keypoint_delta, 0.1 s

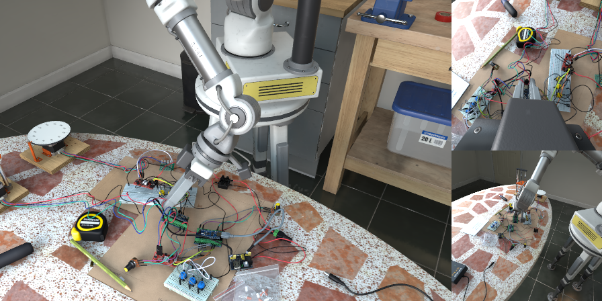R -114 567 546, -59 80 -14, 0 18 98, 10. Camera 625, 0 62 79, 100 -1 0

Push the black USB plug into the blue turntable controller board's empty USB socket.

R474496496524520513527517505
